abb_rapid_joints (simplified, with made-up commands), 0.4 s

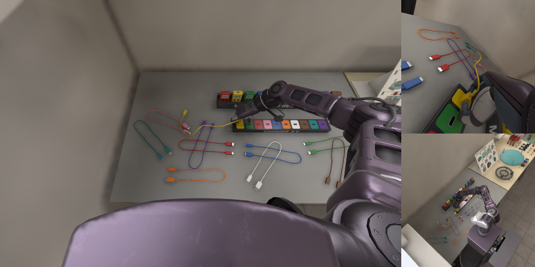R joints 65 47 -97 75 126 -51 -91, 470 -172 836, 2 5 -100, -8 100 5, 12, tips 15 22 90, 14 57 92, 6 37 62, -8 34 54, -18 33 47. Torso joints 730. Base. Head 0 63. Camera 114 -3 1431, 45 0 -89, 0 -100 0
MoveAbsJ [65.1,47.0,-97.2,74.5,125.9,-50.5,-90.8], v10, fine, tool0;
g_MoveTo 12.2;
Set_thumb [14.6,21.9,90.4];
Set_index [14.3,56.9,91.7];
Set_middle [5.6,36.5,61.7];
Set_ring [-8.4,34.0,54.0];
Set_little [-18.3,33.3,47.1];
Set_torso [729.8];
Set_base [0.0,0.0,0.0];
Set_head [0.0,63.0];

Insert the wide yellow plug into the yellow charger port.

MoveAbsJ [65.3,47.3,-97.1,74.6,125.9,-50.8,-90.7], v10, fine, tool0;
g_MoveTo 11.7;
Set_thumb [14.6,21.8,90.3];
Set_index [14.6,57.4,91.5];
Set_middle [5.6,36.6,61.8];
Set_ring [-8.4,33.9,55.7];
Set_little [-18.3,33.3,48.4];
Set_head [0.1,62.9];
